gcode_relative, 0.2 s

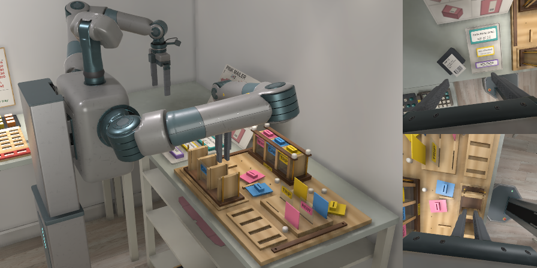R 465 -90 175, 0 1 -100, -100 0 0, 20. L 456 445 268, 0 0 -100, 0 -100 0, 128. Base. Camera -305 -1423 1040, 41 80 -45, 89 -46 -1

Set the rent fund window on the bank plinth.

T1 G91 G1 X23.7 Y-42.3 Z-1.7
T2 G91 G1 X0.1 Y-0.4 Z0.1
